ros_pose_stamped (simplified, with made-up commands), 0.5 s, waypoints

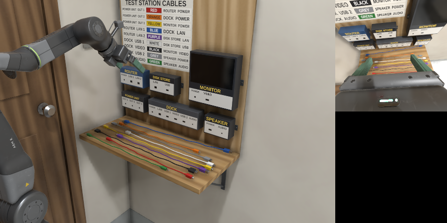R 546 8 1176, 74 0 -67, 1 -100 1, 110. Base. Camera -201 -777 1426, 72 58 -37, 63 -78 0
pose: {position: {x: 0.5461, y: 0.0085, z: 1.1755}, orientation: {x: 0.913, y: 0.005, z: 0.408, w: 0.001}}
gripper: {position: 0.1100}
base: {forward: 0.0000, left: 0.0000, turn_left: 0.000}

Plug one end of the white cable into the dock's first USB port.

pose: {position: {x: 0.5461, y: 0.0082, z: 1.0559}, orientation: {x: 0.913, y: 0.005, z: 0.408, w: 0.001}}
